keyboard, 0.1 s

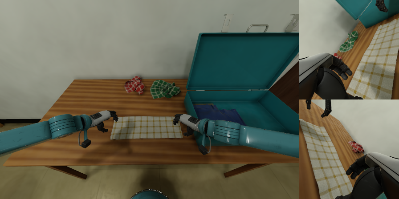R 159 492 274, -11 98 17, -57 -20 79, 54, tips 15 13 124, 21 82 125, 4 82 125. L -205 492 295, 11 98 17, -55 20 -81, 54, tips 15 -12 124, 21 -81 125, 4 -81 125. Base. Head 0 46. Camera 581, 0 72 70, 100 0 0

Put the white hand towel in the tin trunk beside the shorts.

R> a10 r1 w2 k1 q4 L> d11 r1 w7 k1 e4
